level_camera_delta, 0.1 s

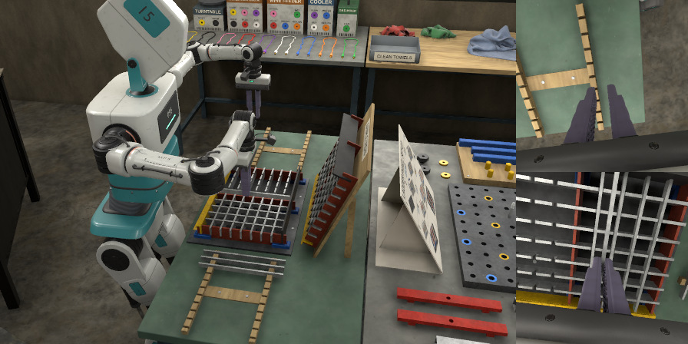R -61 969 1383, 0 100 -1, -21 -1 -98, 4. L -38 920 1846, 0 100 0, -98 0 21, 18. Base. Camera 1082, -1 54 84, 100 2 0

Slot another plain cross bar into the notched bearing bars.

R507501550501500499496 L500500500 B500500500
